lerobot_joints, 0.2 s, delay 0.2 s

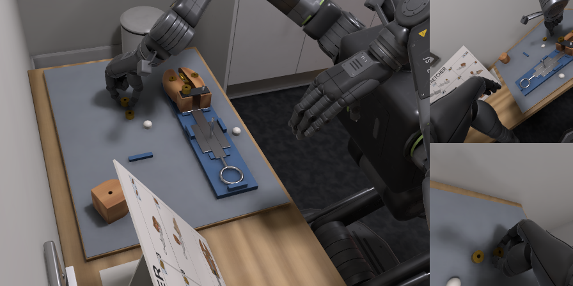R joints 137 36 -123 98 77 -75 95, 609 -228 28, 1 0 -100, 83 -55 1, 7, tips 15 30 124, 16 60 125, 7 44 72, -10 40 64, -21 39 57. L joints 138 35 -59 130 109 -114 99, 310 106 208, 0 0 -100, -100 0 0, 96, tips 15 12 123, 21 -106 124, 4 -106 125, -13 -107 122, -28 -104 102. Torso joints 142. Camera 715 605 718, -27 -66 -70, -95 30 9
{"right_j1.pos": 136.9, "right_j2.pos": 35.7, "right_j3.pos": -123.5, "right_j4.pos": 98.1, "right_j5.pos": 76.9, "right_j6.pos": -75.0, "right_j7.pos": 94.9, "right_grip.pos": 7, "right_thumb_x.pos": 15.5, "right_thumb_y.pos": 29.7, "right_thumb_z.pos": 123.8, "right_index_x.pos": 16.2, "right_index_y.pos": 59.9, "right_index_z.pos": 125.1, "right_middle_x.pos": 6.6, "right_middle_y.pos": 43.8, "right_middle_z.pos": 71.6, "right_ring_x.pos": -9.8, "right_ring_y.pos": 40.1, "right_ring_z.pos": 63.7, "right_little_x.pos": -21.0, "right_little_y.pos": 39.2, "right_little_z.pos": 57.3, "left_j1.pos": 138.3, "left_j2.pos": 34.7, "left_j3.pos": -59.1, "left_j4.pos": 129.6, "left_j5.pos": 108.9, "left_j6.pos": -113.7, "left_j7.pos": 98.6, "left_grip.pos": 100, "left_thumb_x.pos": 15.1, "left_thumb_y.pos": 12.0, "left_thumb_z.pos": 123.1, "left_index_x.pos": 21.1, "left_index_y.pos": -105.7, "left_index_z.pos": 124.2, "left_middle_x.pos": 4.0, "left_middle_y.pos": -106.2, "left_middle_z.pos": 125.3, "left_ring_x.pos": -12.5, "left_ring_y.pos": -106.9, "left_ring_z.pos": 121.5, "left_little_x.pos": -28.1, "left_little_y.pos": -104.4, "left_little_z.pos": 102.2, "t1.pos": 141.9}

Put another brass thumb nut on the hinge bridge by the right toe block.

{"right_j1.pos": 139.1, "right_j2.pos": 41.4, "right_j3.pos": -121.0, "right_j4.pos": 102.3, "right_j5.pos": 77.3, "right_j6.pos": -69.9, "right_j7.pos": 80.5, "right_grip.pos": 0, "right_thumb_x.pos": 15.6, "right_thumb_y.pos": 34.4, "right_thumb_z.pos": 122.9, "right_index_x.pos": 16.2, "right_index_y.pos": 54.2, "right_index_z.pos": 123.3, "right_middle_x.pos": 6.6, "right_middle_y.pos": 43.9, "right_middle_z.pos": 66.9, "right_ring_x.pos": -9.8, "right_ring_y.pos": 40.1, "right_ring_z.pos": 58.9, "right_little_x.pos": -20.9, "right_little_y.pos": 39.5, "right_little_z.pos": 54.6, "left_j1.pos": 138.4, "left_j2.pos": 34.7, "left_j3.pos": -59.1, "left_j4.pos": 129.6, "left_j5.pos": 108.9, "left_j6.pos": -113.7, "left_j7.pos": 98.6, "left_grip.pos": 100, "left_thumb_x.pos": 15.1, "left_thumb_y.pos": 12.0, "left_thumb_z.pos": 123.1, "left_index_x.pos": 21.1, "left_index_y.pos": -105.6, "left_index_z.pos": 124.2, "left_middle_x.pos": 4.0, "left_middle_y.pos": -106.2, "left_middle_z.pos": 125.3, "left_ring_x.pos": -12.5, "left_ring_y.pos": -106.9, "left_ring_z.pos": 121.5, "left_little_x.pos": -28.1, "left_little_y.pos": -104.4, "left_little_z.pos": 102.2, "t1.pos": 141.9}
